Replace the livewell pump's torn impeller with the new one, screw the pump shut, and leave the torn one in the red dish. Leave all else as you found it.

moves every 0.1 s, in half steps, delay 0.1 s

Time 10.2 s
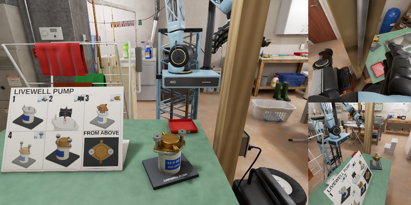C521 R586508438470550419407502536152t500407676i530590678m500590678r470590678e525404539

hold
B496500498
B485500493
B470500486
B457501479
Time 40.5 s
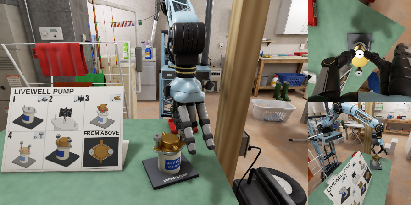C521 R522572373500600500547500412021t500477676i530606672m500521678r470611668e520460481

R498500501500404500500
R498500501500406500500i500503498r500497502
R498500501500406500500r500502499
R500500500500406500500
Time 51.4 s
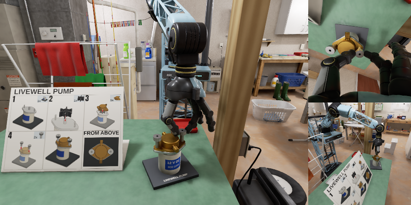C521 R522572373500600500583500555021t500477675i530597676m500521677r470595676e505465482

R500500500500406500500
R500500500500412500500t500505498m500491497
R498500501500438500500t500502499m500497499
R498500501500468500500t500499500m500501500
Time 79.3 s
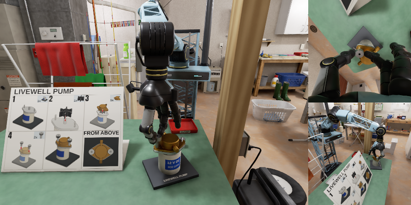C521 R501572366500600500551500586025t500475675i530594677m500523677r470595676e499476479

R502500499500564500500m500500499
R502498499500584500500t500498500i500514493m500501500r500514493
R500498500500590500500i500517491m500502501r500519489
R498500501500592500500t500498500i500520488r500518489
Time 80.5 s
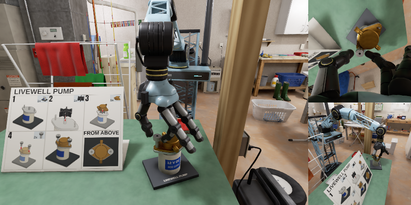C521 R501572366500600500572500431031t500471675i530625657m500526678r470624657e513471476

R500498500500594500500
R502498499500594500500
R500500500500594500500e517496497
R501500502500594500500
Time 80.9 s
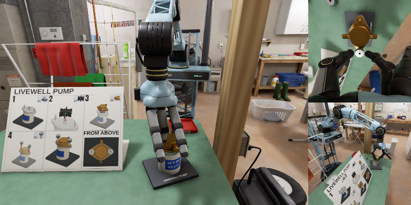C521 R501572366500600501513501401032t500471675i530625657m500526678r470624657e517470476

R498500501500594500500
R500500500500594500500
R502498499500594500500
R500500500500594500500
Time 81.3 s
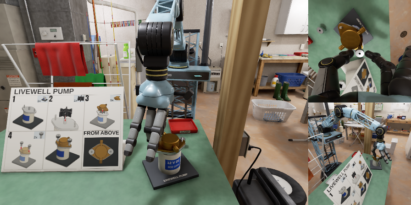C521 R501572366500600500455500411032t500471675i530625657m500526678r470624657e520469475

R500500500500594500500
R500500500500594500500
R502500499500594500500t500503500m500498500
R500500500500594500500t500504500m500496500
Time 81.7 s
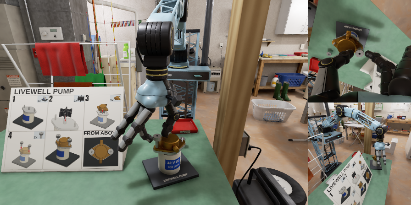C521 R501572366500600500406500466031t500471675i530625657m500526678r470624657e527469474

R501500502500578500500
R500500500500548500500t500504500m500496500
R500500500500504500500t500500501m500499500
R500500500500454500500t500502499i500498502m500495498r500499501
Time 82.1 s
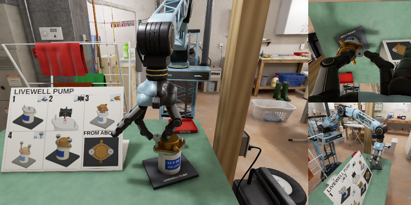C521 R501572366500600500401500511025t500475675i530625657m500523678r470624657e530470473

R500498500500420500500t500505498i500494505m500490497r500495504
R500498500500406500500t500507497i500493506m500488496r500491508
R500500500500404500500i500493506
R500498500498404501500t500507498i500492506m500488496r500492506
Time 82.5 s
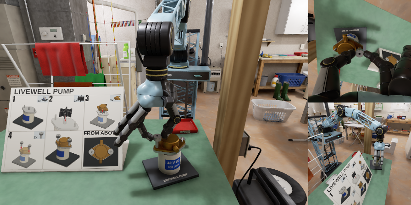C521 R501572366500600501409500458021t500476675i530619662m500521677r470618663e525470474

R500498500500406500500i500492506r500492506
R501498502500406500500i500492506r500492505
R500500500500406500500i500492505r500493505
R501498502500406500500
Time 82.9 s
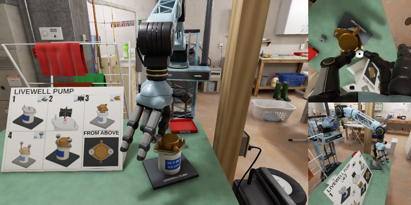C521 R501572366500600500456500410021t500476675i530610669m500521677r470608670e520469475

R500500500500406500500i500498501r500496502
R500500500500406500500i500496502r500501499
R501498502500406500500i500495502r500501499
R500500500500406500500r500497501
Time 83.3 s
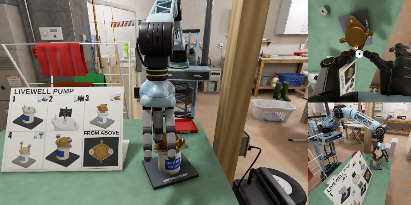C521 R501572366500600500521500402021t500476675i530604672m500520677r470606671e516470476

R500500500500404500500i500495502
R498498501500404500500i500494503r500495502e469508506
R498500501500406500500r500495503
R498500501500406500500r500494503
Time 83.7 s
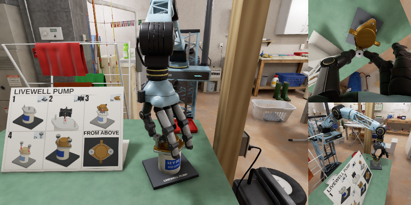C521 R501572366500600500573500431021t500476675i530598675m500520677r470601673e512471477

R500500500500406500500
R498500501500406500500
R498500501500406500500
R498500501501406502500
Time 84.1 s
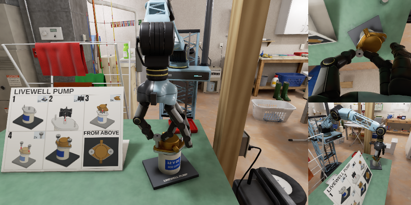C521 R501572366500600500600500492021t500476675i530595676m500521677r470596676e507472478

R498500501501408502500
R498500501500410500500
R498500501500410500500
R498500501500414500500t500505498m500491497r500499500
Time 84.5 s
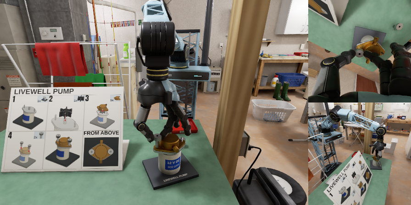C521 R501572366500600500579500561021t500477675i530595676m500521677r470596676e502475478

R500500500500440500500t500502499m500497499
R498500501500470500500t500499500m500501500r500501500
R498500501498490501500r500501500
Rt500499500m500501500
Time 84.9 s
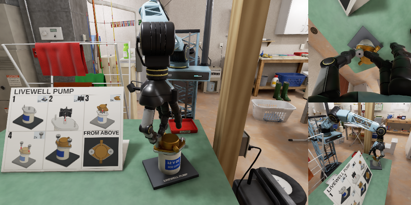C521 R501572366500600500551500586023t500476675i530595676m500522678r470596676e500475479

Rt500499500
Rt500497500m500502500
hold
hold
R500500500500536500500i500511494m500502500r500511494
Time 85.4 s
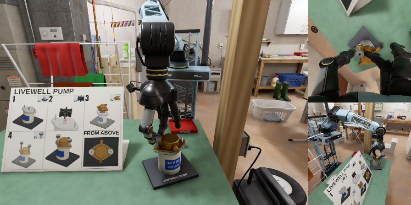C521 R501572366499600499551501586029t500473675i530595676m500525678r470596676e500475479

R502500499502572499500i500517491r500517490
R502498499499590498500t500499500i500520488r500516490e514492497
R500500500500590500500i500516489r500516489
R499500503500592500500i500513490m500501500r500513490
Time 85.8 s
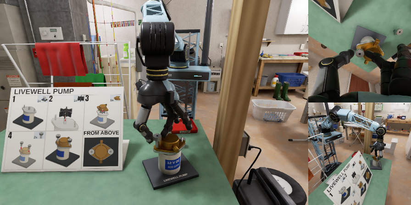C521 R501572366500600500589500545031t500472675i530615665m500526678r470614665e503474478

R502500499500592500500i500509493r500510492
R502498499500594500500
R500498500500594500500i500502498
R498498501500594500500
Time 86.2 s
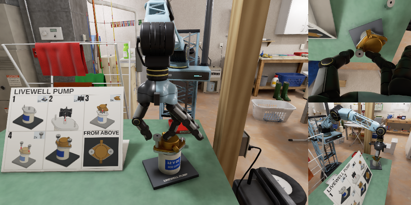C521 R501572366500600500599500488032t500472675i530624658m500527678r470624658e507472477

R500500500500594500500i500501499
R500500500500594500500i500503497
R501500502500594500500
R501500502500594500500
